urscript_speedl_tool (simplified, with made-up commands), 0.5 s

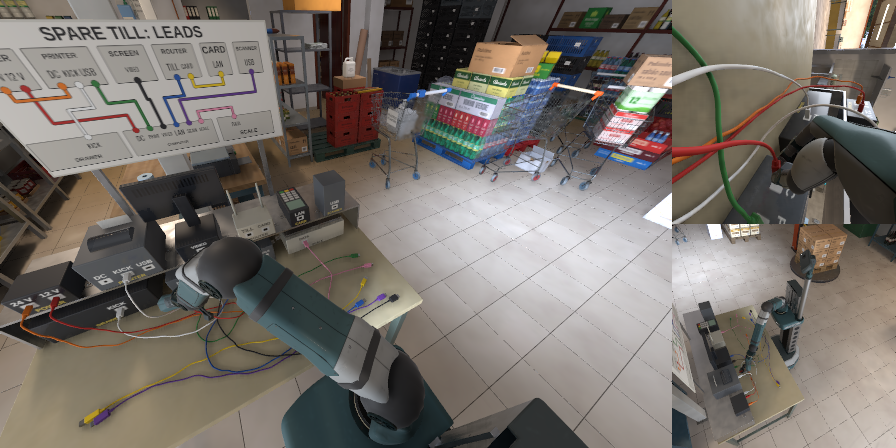R -537 713 418, -24 66 71, -92 8 -39, 0, tips 11 36 124, 17 55 126, 6 38 70. Base. Head -28 42. Camera 766, 0 67 74, 100 0 0

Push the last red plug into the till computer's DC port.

speedl(in_tool([-0.017, 0.003, 0.020, 0.02, 0.01, -0.02]), a=5)
rq_move(254)
set_thumb([0.000, 0.000, 0.000])
set_index([0.000, 0.000, 0.000])
set_middle([0.000, 0.000, 0.000])
set_base([0.000, 0.000, 0.000])
set_head([0.00, 0.00])
